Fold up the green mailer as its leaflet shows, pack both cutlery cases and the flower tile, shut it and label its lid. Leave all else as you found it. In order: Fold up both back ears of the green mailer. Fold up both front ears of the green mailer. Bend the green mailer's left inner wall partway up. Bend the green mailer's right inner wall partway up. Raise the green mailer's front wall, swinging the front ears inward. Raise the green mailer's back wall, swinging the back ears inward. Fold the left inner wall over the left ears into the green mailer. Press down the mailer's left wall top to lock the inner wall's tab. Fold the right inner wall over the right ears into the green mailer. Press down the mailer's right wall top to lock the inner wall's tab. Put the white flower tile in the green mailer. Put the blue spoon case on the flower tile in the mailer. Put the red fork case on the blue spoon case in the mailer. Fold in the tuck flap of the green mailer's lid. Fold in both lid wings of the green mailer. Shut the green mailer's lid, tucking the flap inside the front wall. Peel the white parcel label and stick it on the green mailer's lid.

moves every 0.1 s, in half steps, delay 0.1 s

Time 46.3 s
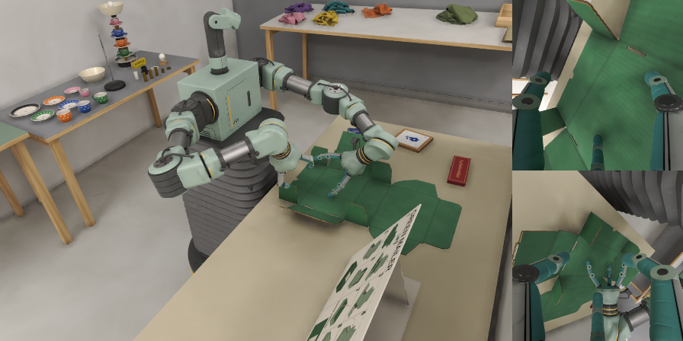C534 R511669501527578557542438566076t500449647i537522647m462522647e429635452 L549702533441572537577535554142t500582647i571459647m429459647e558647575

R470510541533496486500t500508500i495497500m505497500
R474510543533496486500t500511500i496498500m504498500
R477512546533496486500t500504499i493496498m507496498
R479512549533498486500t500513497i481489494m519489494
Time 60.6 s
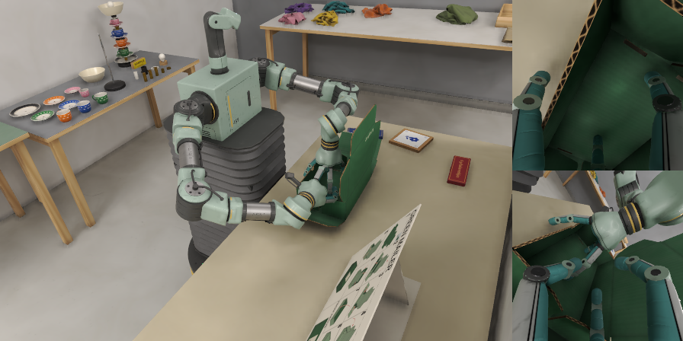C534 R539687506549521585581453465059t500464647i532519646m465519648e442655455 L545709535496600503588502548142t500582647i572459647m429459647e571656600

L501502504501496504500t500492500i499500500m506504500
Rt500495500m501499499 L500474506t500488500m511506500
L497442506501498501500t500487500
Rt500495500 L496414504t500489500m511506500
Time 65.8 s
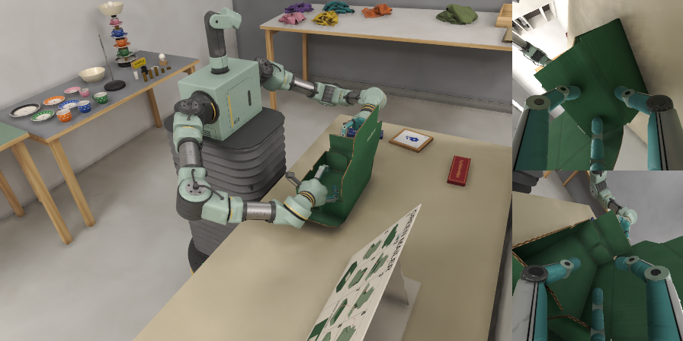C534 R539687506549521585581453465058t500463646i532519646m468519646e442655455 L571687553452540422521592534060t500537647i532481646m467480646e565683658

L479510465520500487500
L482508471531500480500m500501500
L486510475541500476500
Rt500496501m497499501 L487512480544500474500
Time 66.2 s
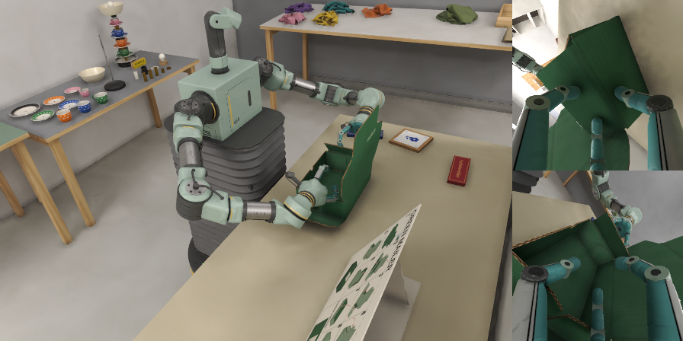C534 R539687506549521585581453465058t500463646i532519646m468519646e442655455 L569688549456554428528584546060t500537647i533481646m467480646e569678653

L488518481547500471500m500502501
L488522481547500471500
L489526483547500471500
L491530484548498473500i500501501
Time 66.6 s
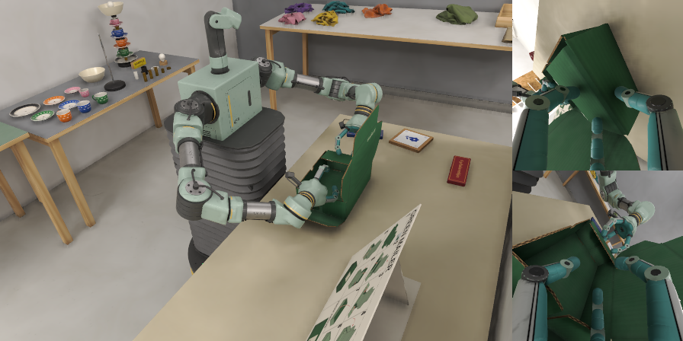C534 R539687506549521585581453465060t500462647i532519646m467519647e442655455 L567693547467578446541563566059t500537647i533481646m468481647e574669645

L491530487542500475500m499502500
L493522493531500483500
Rt500497500m499498499
hold
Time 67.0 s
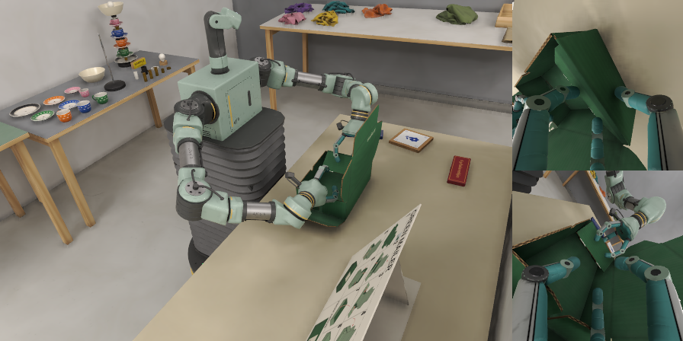C534 R539687506549521585581453465059t500462647i532519646m468519647e442655454 L567696545475588459546548575060t500537647i533480647m467481647e576662637

Rt500498500 Li499502500
hold
hold
Rt500497500
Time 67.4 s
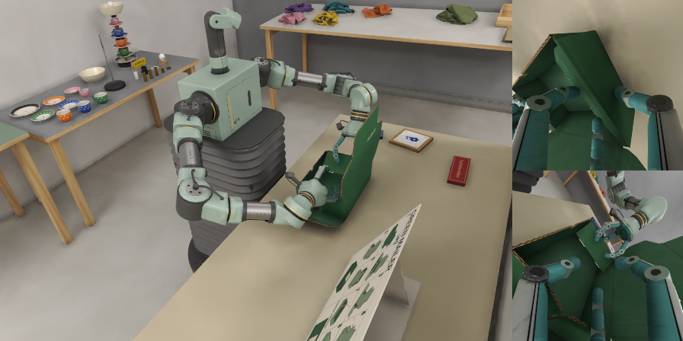C534 R539687506549521585581453465058t500463647i532519646m468518646e442655455 L567696545475588460546547575060t500537647i533481647m467481647e576662637

hold
Rm497499500 Li499502499m500503499
Rm497499501 L500508500507500496500t500492500i493505500m507505500
Rm496499501 L502522496519502488500t500488500i489507500m511506500
Rt500496500 L503534492532502482500t500487500
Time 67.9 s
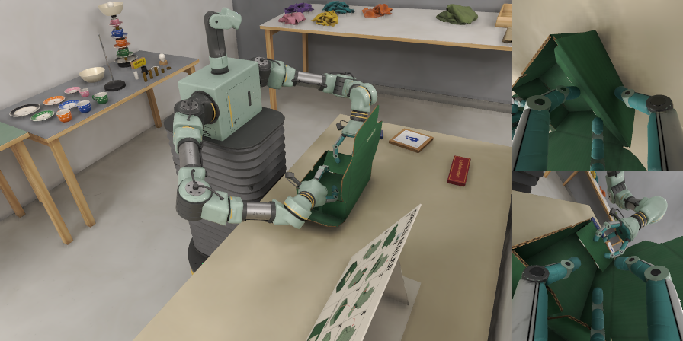C534 R539687506549521585581453465058t500463647i532519646m468519647e442655455 L567697545477590462547544576051t500532647i529483647m471483647e577661635

L505542490539502475500t500502499i488508499m512507499
L506544489539502475500t500504499i488509499m511508499
L506540492536500478500i488508499m511508499
L509530498529500482500t500492499i495504497m504504498
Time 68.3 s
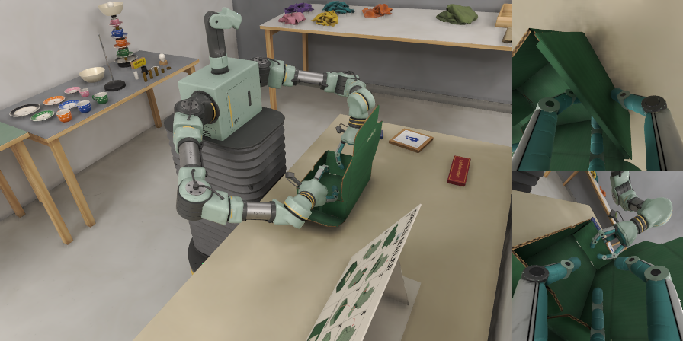C534 R539687506549521585581453465059t500463646i532519646m467519647e442655455 L568704544489598482552521583033t500533646i517489647m484489647e577656624

R496512504503502497500 L506522503522500485500t500480494i485510489m514509490
L505516506515500489500t500471488i476516480m523515481
L505512509510500493500t500472486i474518478m525518479
L505508509t500472487i480519483m520519483
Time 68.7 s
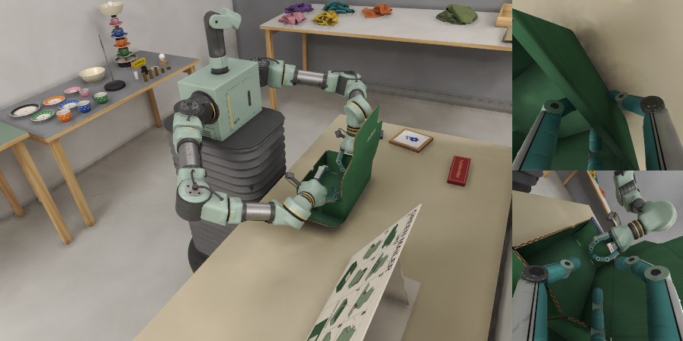C534 R539687506549520585581453464059t500463646i532519646m467519647e442655454 L569707544495600492553510584015t500524645i506491641m494491641e577653619

Rm498498499 L505506509i482516485m518515485
L504504507496500504500i481512486
L502500509490500507500i481511486m519510487
Rt500496501 L504500510485500511500t500480490i480512485m519511486
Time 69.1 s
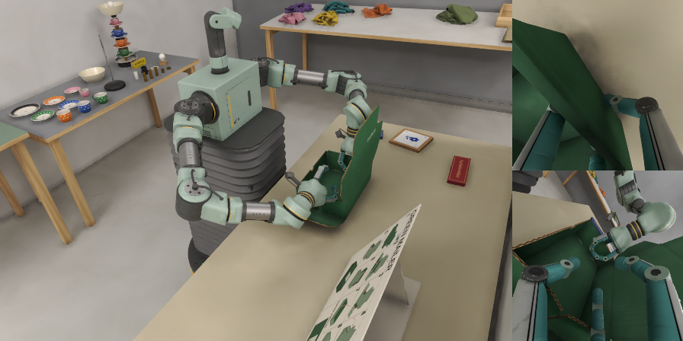C534 R539687506549520585581453464059t500462646i532519646m468519646e442655455 L570707546495600492553509584003t500516643i505496640m495496639e577653620

L505500512483500511500
L505500512483500511500i480513483m520513484
Rt500497500 L505500512483500511500t500480489i479514482m521514483
Rm497499501 L505498512483500511500
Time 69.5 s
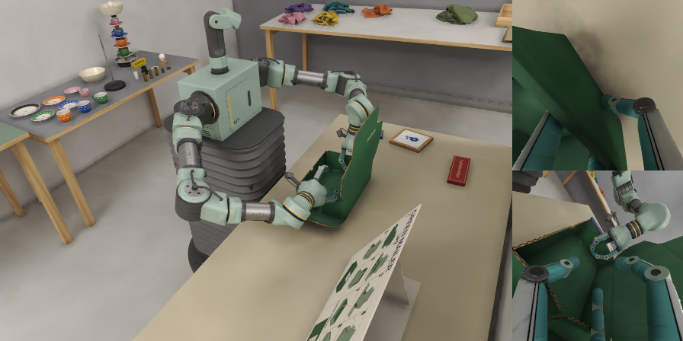C534 R538687506549520585581453464059t500461647i532519646m468519646e442655454 L570707546491598485552518583004t500514643i505494641m495494641e578656626

L505498512484500512500i478516482
Rt500497500 L504498510485500511500t500481489i478516481
Rt500498500 Lm522516482
L504498507t500480488
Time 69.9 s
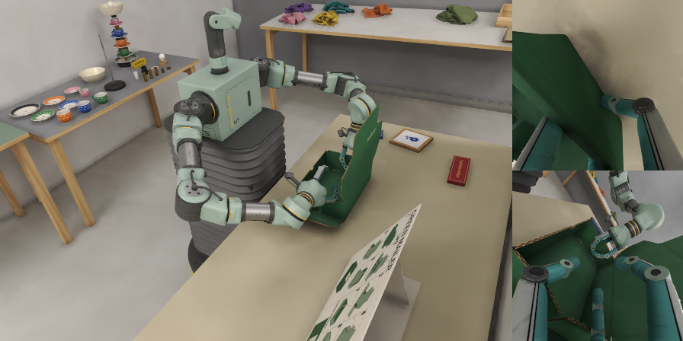C534 R538687506549520585581453464060t500462647i532519646m467519647e441655454 L571707547486596478551526582004t500514643i505494642m495494641e577659630

hold
hold
R495480507497500494500m498497500
R491454508493500490500 L501498504496500504500
R491446511485492487500 L501498504497500503500
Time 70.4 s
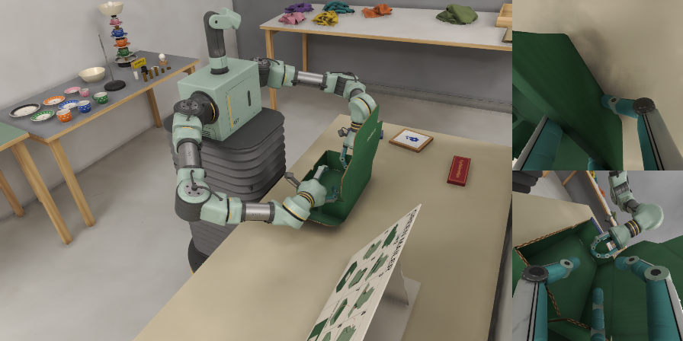C534 R538686506549521584581453465060t500461647i532519646m466518647e441654454 L571707547486597478551526582004t500514643i505494642m495494641e577659630

R494456514477484483500t500500499m500500499
R496474517471476483500t500502500m501502500 L499500501500500500500
R498486521468472483500m502502500
R499488520467470481500 L497500500501500499500
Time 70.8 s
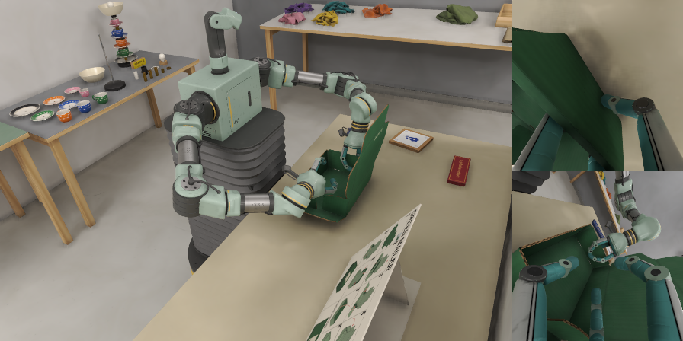C534 R537680508544527585578442478060t500461647i532519646m466518647e442649454 L571707548486597478551526582004t500514643i505494642m495494641e577659630

R499490520467470481500t500501500 L499500501501500499500
R499488520467470481500 L499500501503502497500
R498488518467470481500 L499500501
R498488518465470483500 L499500501503500497500
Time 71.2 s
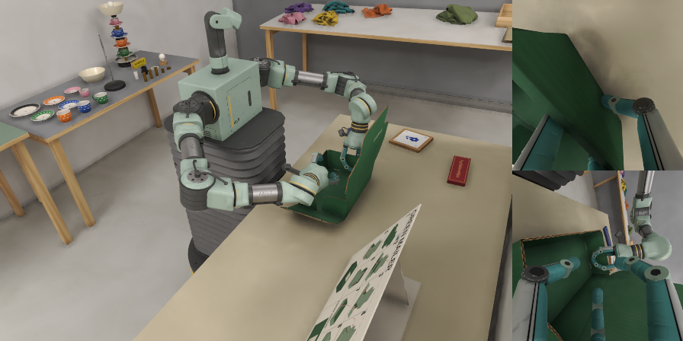C534 R537679511534539586574432501059t500462647i532519646m467519647e448644454 L571707547487597480552524582004t500514643i505494642m495494641e577658629

R498490518465470483500 L499500501
R498490521465472483500 L499500501503500497500
R498488521465472483500
R498488521467472481500 L499500501504500499500
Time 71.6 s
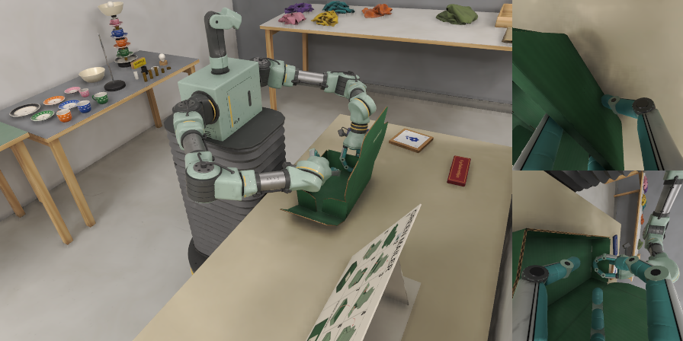C534 R536678514524552582565428526059t500462647i532519646m468519647e453638455 L571707547489598481552522583004t500514643i505494642m495494641e578657628

R498488521465470483500
R498490521465470483500 L497500500503500497500
R498488521465470483500 L497500500503500497500
R498488521467470481500 L499500501503500497500
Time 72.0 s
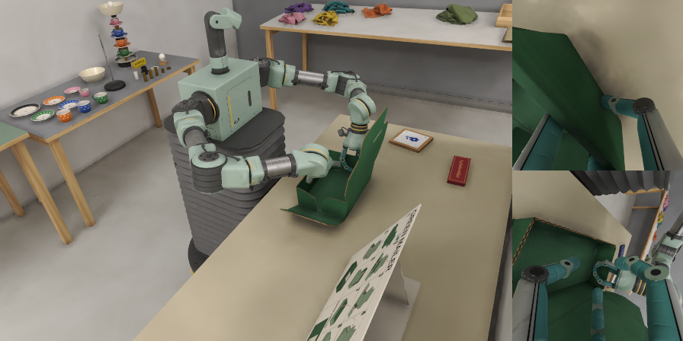C534 R536677516517564574552430549059t500462647i532519646m468519647e458631457 L571707547490598483552520583004t500514643i505494642m495494641e578656627

R496490520468472483500
R497492514478480488500 L499500501501500499500
R497494508486490494500
R498496504
